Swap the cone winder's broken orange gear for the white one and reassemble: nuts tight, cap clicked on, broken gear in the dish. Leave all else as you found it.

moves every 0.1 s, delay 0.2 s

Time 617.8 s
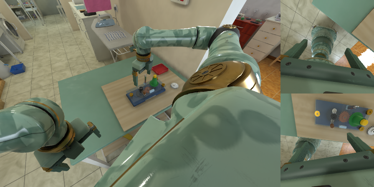C551 R504604362500600499561501579110e576544350 L454600271500600500560500580110e400523228 E447551

hold
R492500495500494500500 L494501501500512500500
R480502487500485500500 L484503502500531500500
R466503480500476500500 L477505502500545500500
R456504475501469500500 L473505503500551500500
R452504472501466500500 L473505503500553500500e488528483
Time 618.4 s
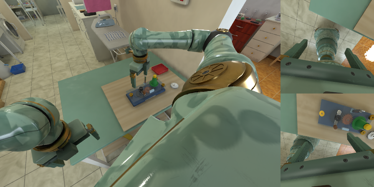C551 R499604359500600499549501587110e572548352 L450601271500600500580500560110e398526226 E447551

R452505471500465500500 L473505503500553500500e489529482
R453505471500465500500 L473506503500553500500
R452504470500465501500 L473506503500553500500
R452504471500466501500 L474506503500554500500
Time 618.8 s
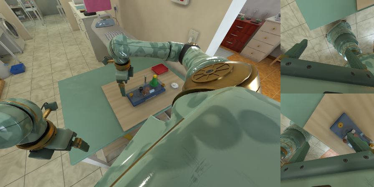C551 R477607346501600499495501600110e547564356 L437604273501600500598500479110e392540217 E447551

R452504471500466500500 L474505504500554500500
R453504471500466500500e446518486 L474505504501553500500
R454504471500466501500 L474505503501553500500
R460504475500471501500 L473505503501554500500e500523490
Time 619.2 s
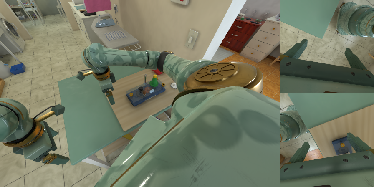C551 R457609333501600499448501585110e524571353 L426606275501600500555500417110e391549212 E447551

R470503482501478501500 L474505504501554500500e502523493
R482502490501487501500 L474506504500553500500
R493501496500495501500 L474505503500553500500
L476505503501551500500
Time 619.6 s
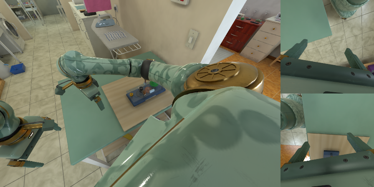C551 R444610325500600500422500563110e510575346 L415608277501600500482500402110e392558209 E447551

L478505503501546500500
L485503502501532500500
L493501501500515500500
hold
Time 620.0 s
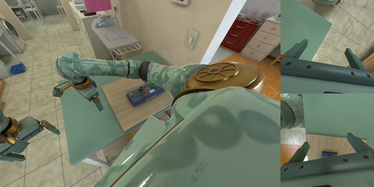C551 R443610325500600500422500562110e510576346 L406610278501600500427500431110e393563208 E447551

L501499500
hold
hold
hold
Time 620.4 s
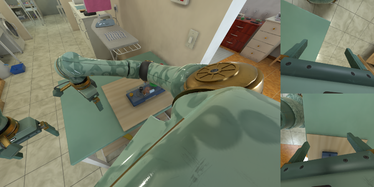C551 R443610325500600500422500563110e510576346 L405610278500600499425500434110e393563208 E447551

L501499499
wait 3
B500497498
B501490493
B501480486
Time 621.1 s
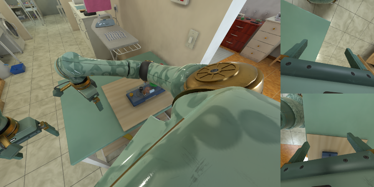C551 R443610325500600500422500563110e510576346 L406610278500600500425500434110e393563208 E447551

R502500502 L502499503500501500500 B502469479
L503499503 B502460472
B503453467
B502447462
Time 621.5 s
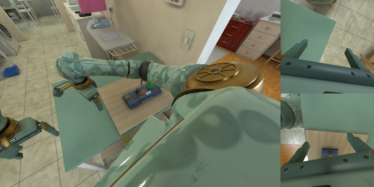C550 R443610325500600500422500563110e513576348 L406610278501600500425500434110e394563212 E447551

B502443460
B502440458
B503440458
B503441459
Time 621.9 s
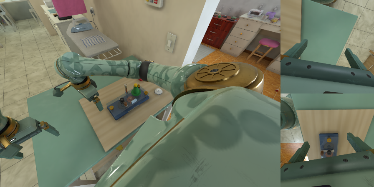C551 R443610325500600500422500563110e514576349 L406610278501600500425500434110e395563212 E447551

B502445461
B502450465
B502457470
B502466476
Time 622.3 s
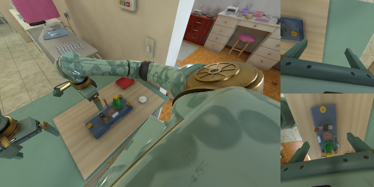C551 R443610325500600500422500563110e510576345 L406610278500600500425500434110e393563207 E447551

B502475482
B501485489
hold
hold
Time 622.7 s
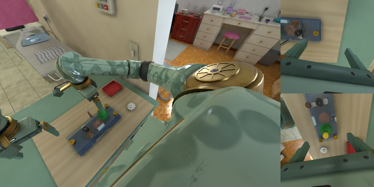C551 R443610325500600500422500563110e509576345 L406610278500600499425500434110e393563207 E447551

hold
hold
hold
hold
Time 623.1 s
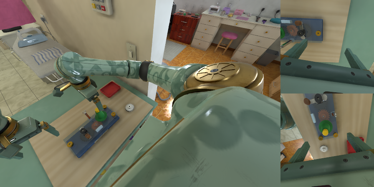C550 R443610325500600500422500563110e510576346 L406610278500600500425500434110e393563208 E447551

hold
E501500
E514500
E541500
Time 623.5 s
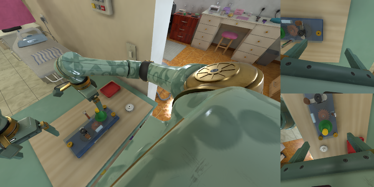C551 R443610325500600500422500563110e510576346 L406610278500600500425500434110e393563208 E447551

E576501
E606501
E622501
E620501
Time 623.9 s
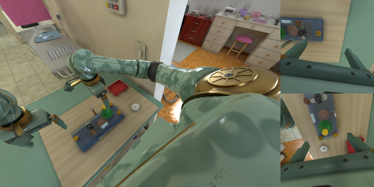C551 R461610334500600500435500576110e530576342 L415610295500600500414500449110e390563228 E458551

E599500
E565500
hold
hold
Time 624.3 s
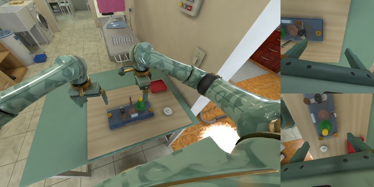C551 R507610342500600500473500596110e573576320 L449610325500600500400500490110e398563276 E483551

hold
hold
hold
hold
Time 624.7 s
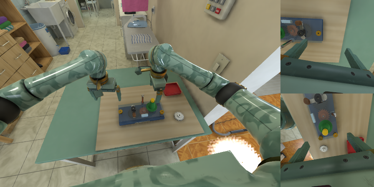C551 R520610340500600500485500599110e583576311 L460610331500600500400500502110e404563288 E490551

hold
R500499499 L500498499
R500498499e502500504 Le498501503
Re503502508 L500499500e497504505
Re503503510 Le497506506
R500499500e503502510 Le497504506
Re503502509 Le497504506
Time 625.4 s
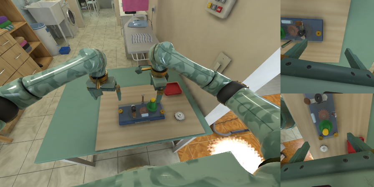C551 R520607340500600500485500599110e584574312 L460607330500600500400500502110e403561288 E490551

R500500499e502502507 Le498504505
Re501502505 L500500500
R500500500
hold
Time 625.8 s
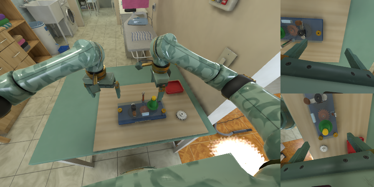C551 R520601338500600500485500599110e585568313 L461600328500600500400500502110e402557288 E490551

hold
hold
hold
R498510497500500500460e501504498
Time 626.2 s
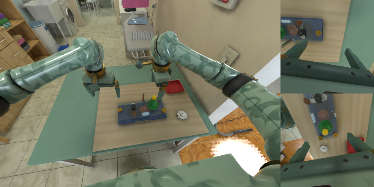C551 R520600337500600500485500599110e585567314 L461599328500600500400500502110e402556288 E490551

R497521495500500500460e501509496
R497529495500500500460
R498529496500500500462
R499524497
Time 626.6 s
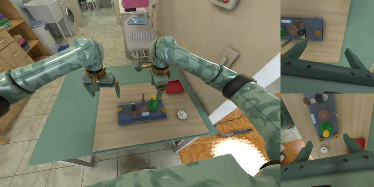C551 R520605336500600500485500599070e585571312 L461600328500600499400500502110e402556288 E490551

R499516498
R500508499
hold
hold
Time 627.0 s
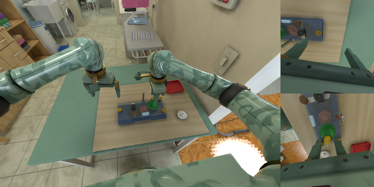C551 R519615335500600500485500599036e585577309 L461599328500600500400500502110e402556288 E490551

hold
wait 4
R500499500500500500464
hold
hold
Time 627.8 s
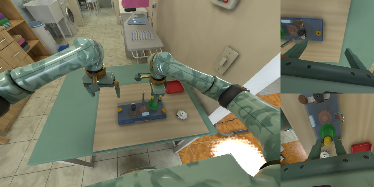C551 R519615335500600500485500599024e585577309 L461599328500600499400500502110e402556288 E490551

hold
R500498498
R500496498
R500493498
R500490498
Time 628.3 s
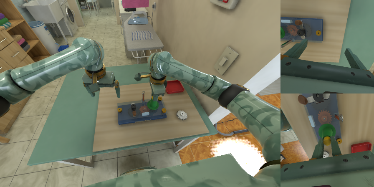C551 R519615335500600500485500599021e585576309 L461600328500600499400500502110e402556288 E490551

R501492498
hold
R500499500
hold
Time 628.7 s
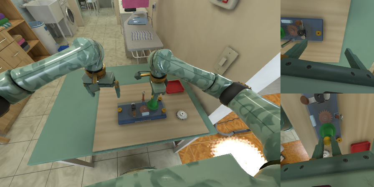C551 R519612335500600500485500599021e585574311 L461599328500600500400500502110e402556288 E490551

hold
R500494494
R500492487
R501503475e507504495
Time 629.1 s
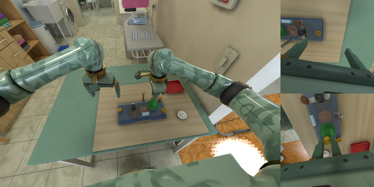C551 R519612335500600500485500599021e585574310 L461599328500600499400500502110e402556288 E490551

R502518466e508516488
R502528462e508523483
R502532464
R501536468
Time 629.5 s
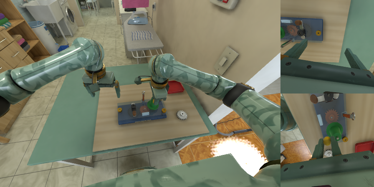C551 R520615324500600500485500599021e589578307 L461600328500600499400500502110e402556288 E490551

R501539472
R501542478
R501544483e501530470
R501541489e499526472
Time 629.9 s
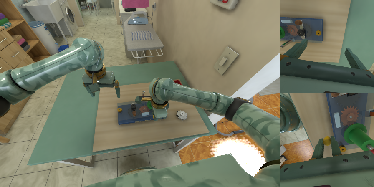C551 R520631311500600500485500599021e591590297 L461600328500600499400500502110e402556288 E490551

R500535494e499519478
R500525498e499512486
R500515500
R500506500
